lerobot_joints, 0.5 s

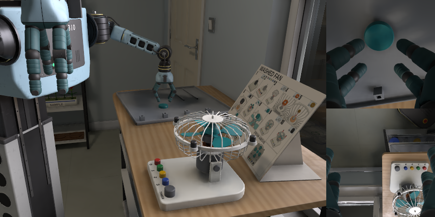R joints -14 111 44 121 -56 102 101, 342 -290 371, 0 0 -100, -57 82 0, 112, tips 19 -66 131, 19 66 131, -19 66 131, -19 -66 131. L joints 92 124 -113 108 -97 70 10, 211 571 56, 1 -2 -100, 91 42 0, 38, tips 19 27 131, 19 -27 131, -19 -27 131, -19 27 131. Torso joints 733. Base. Camera 677 -653 483, -34 88 -34, 93 36 1
{"right_j1.pos": -14.1, "right_j2.pos": 111.4, "right_j3.pos": 44.5, "right_j4.pos": 120.8, "right_j5.pos": -56.3, "right_j6.pos": 102.3, "right_j7.pos": 100.6, "right_grip.pos": 100, "right_thumb_x.pos": 18.6, "right_thumb_y.pos": -65.9, "right_thumb_z.pos": 131.1, "right_index_x.pos": 18.6, "right_index_y.pos": 65.7, "right_index_z.pos": 131.2, "right_middle_x.pos": -18.6, "right_middle_y.pos": 65.7, "right_middle_z.pos": 131.2, "right_ring_x.pos": -18.6, "right_ring_y.pos": -65.7, "right_ring_z.pos": 131.2, "left_j1.pos": 91.8, "left_j2.pos": 123.6, "left_j3.pos": -113.1, "left_j4.pos": 107.9, "left_j5.pos": -96.7, "left_j6.pos": 69.7, "left_j7.pos": 10.3, "left_grip.pos": 34, "left_thumb_x.pos": 19.0, "left_thumb_y.pos": 26.9, "left_thumb_z.pos": 130.7, "left_index_x.pos": 18.6, "left_index_y.pos": -27.3, "left_index_z.pos": 131.2, "left_middle_x.pos": -18.6, "left_middle_y.pos": -27.0, "left_middle_z.pos": 131.3, "left_ring_x.pos": -18.6, "left_ring_y.pos": 27.0, "left_ring_z.pos": 131.3, "t1.pos": 732.8, "forward.pos": 0.0, "left.pos": 0.0, "turn_left.pos": 0.0}

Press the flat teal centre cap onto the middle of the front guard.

{"right_j1.pos": -14.1, "right_j2.pos": 111.4, "right_j3.pos": 44.5, "right_j4.pos": 120.7, "right_j5.pos": -56.3, "right_j6.pos": 102.3, "right_j7.pos": 100.6, "right_grip.pos": 100, "right_thumb_x.pos": 18.6, "right_thumb_y.pos": -65.8, "right_thumb_z.pos": 131.2, "right_index_x.pos": 18.6, "right_index_y.pos": 65.7, "right_index_z.pos": 131.2, "right_middle_x.pos": -18.6, "right_middle_y.pos": 65.7, "right_middle_z.pos": 131.2, "right_ring_x.pos": -18.6, "right_ring_y.pos": -65.7, "right_ring_z.pos": 131.2, "left_j1.pos": 91.3, "left_j2.pos": 123.4, "left_j3.pos": -114.7, "left_j4.pos": 106.3, "left_j5.pos": -97.5, "left_j6.pos": 67.7, "left_j7.pos": 9.8, "left_grip.pos": 34, "left_thumb_x.pos": 19.0, "left_thumb_y.pos": 26.8, "left_thumb_z.pos": 130.7, "left_index_x.pos": 18.6, "left_index_y.pos": -27.5, "left_index_z.pos": 130.9, "left_middle_x.pos": -18.6, "left_middle_y.pos": -26.4, "left_middle_z.pos": 131.1, "left_ring_x.pos": -18.6, "left_ring_y.pos": 26.4, "left_ring_z.pos": 131.0, "t1.pos": 732.8, "forward.pos": -0.1, "left.pos": 0.1, "turn_left.pos": 0.0}
